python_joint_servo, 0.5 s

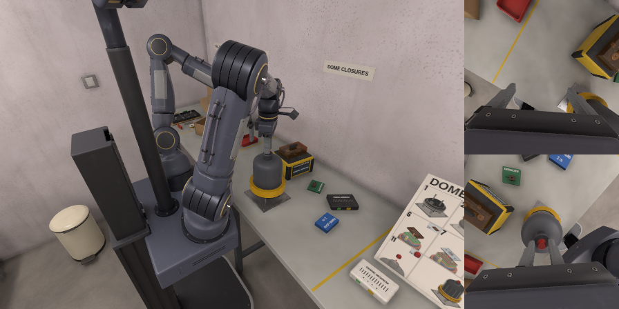R joints -34 18 -3 106 -18 67 -91, 372 -72 1100, 0 0 -100, -76 -65 0, 27. L joints -8 15 15 117 -34 57 -108, 385 146 1054, 12 6 -99, 47 -88 0, 106. Torso joints 573. Base. Camera -90 -644 1548, 40 74 -54, 86 -51 -7
right.servo_j([-0.597, 0.321, -0.054, 1.857, -0.313, 1.166, -1.582])
right.gripper.move(0.027)
left.servo_j([-0.147, 0.269, 0.263, 2.040, -0.602, 0.987, -1.892])
left.gripper.move(0.106)
torso.move(0.573)
base.move(0.000, 0.000, 0.000)

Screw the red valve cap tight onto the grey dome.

right.servo_j([-0.428, 0.327, 0.152, 1.853, -0.375, 1.191, -2.671])
